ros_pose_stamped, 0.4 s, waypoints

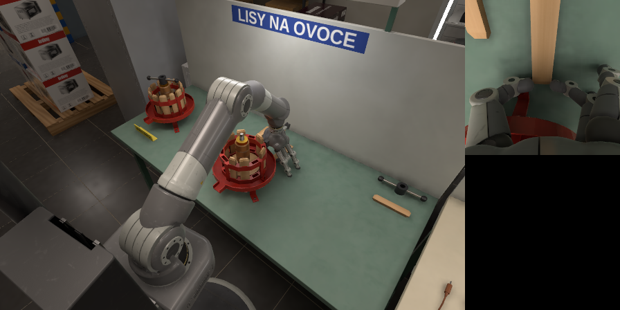R 725 -19 13, 0 0 -100, -25 -97 0, 28, tips 0 -28 158, 30 108 170, 0 23 160, -30 108 170. Base. Camera -101 -361 926, 59 41 -70, 51 -86 -7
pose: {position: {x: 0.7255, y: -0.0185, z: 0.0128}, orientation: {x: -0.992, y: 0.128, z: -0.002, w: 0.001}}
gripper: {position: 0.0280}
thumb: {thumb_x: 0.0000, thumb_y: -0.0279, thumb_z: 0.1578}
index: {index_x: 0.0303, index_y: 0.1077, index_z: 0.1695}
middle: {middle_x: 0.0000, middle_y: 0.0234, middle_z: 0.1600}
ring: {ring_x: -0.0303, ring_y: 0.1077, ring_z: 0.1695}
base: {forward: 0.0000, left: 0.0000, turn_left: 0.000}

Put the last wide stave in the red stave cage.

pose: {position: {x: 0.7293, y: -0.0197, z: 0.0708}, orientation: {x: -0.992, y: 0.129, z: 0.000, w: 0.002}}
gripper: {position: 0.0133}
thumb: {thumb_x: 0.0000, thumb_y: -0.0258, thumb_z: 0.1567}
index: {index_x: 0.0303, index_y: 0.1084, index_z: 0.1692}
middle: {middle_x: 0.0000, middle_y: 0.0197, middle_z: 0.1587}
ring: {ring_x: -0.0303, ring_y: 0.1081, ring_z: 0.1694}
